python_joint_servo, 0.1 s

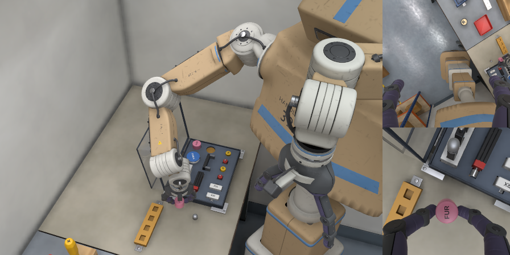R joints 54 35 -98 87 -74 -29 0, 261 -325 77, -13 -20 -97, -81 59 -1, 27, tips 0 -21 146, 0 22 146. L joints 160 -8 -146 70 -62 84 -118, 378 144 666, 2 0 -100, 0 -100 0, 126, tips 0 75 146, 0 -74 147. Torso joints 711. Base. Camera 766 337 1275, -46 -53 -71, -75 66 -1
right.servo_j([0.945, 0.609, -1.708, 1.527, -1.291, -0.510, 0.006])
right.gripper.move(0.027)
right.move_thumb(0.000, -0.021, 0.146)
right.move_index(0.000, 0.022, 0.146)
left.servo_j([2.791, -0.143, -2.553, 1.226, -1.090, 1.473, -2.062])
left.gripper.move(0.126)
left.move_thumb(0.000, 0.075, 0.146)
left.move_index(0.000, -0.074, 0.147)
torso.move(0.711)
base.move(0.000, 0.000, 0.000)

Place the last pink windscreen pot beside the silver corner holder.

right.servo_j([0.868, 0.733, -1.754, 1.757, -1.262, -0.613, 0.112])
right.gripper.move(0.012)
right.move_thumb(0.000, -0.004, 0.139)
right.move_index(0.000, -0.003, 0.136)
left.servo_j([2.790, -0.141, -2.547, 1.229, -1.093, 1.467, -2.061])
